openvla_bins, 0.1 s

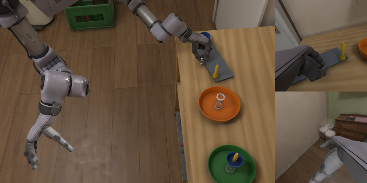R -257 194 912, 38 87 31, -92 40 -2, 96, tips 15 -12 123, 26 105 124, 5 106 125, -16 106 122, -40 102 103. L 296 -155 1394, 21 80 56, -96 29 -5, 13, tips 15 -33 124, 22 -61 126, 5 -62 125, -12 -41 57, -27 -39 53. Base. Camera 1132, -8 -56 -82

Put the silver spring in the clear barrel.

128 128 128 128 128 128 255 128 128 128 128 128 128 128 128 128 128 128 128 128 128 128 127 123 121 128 128 128 1 128 128 128 128 128 128 128 128 128 128 128 128 128 128 128 128 128 128
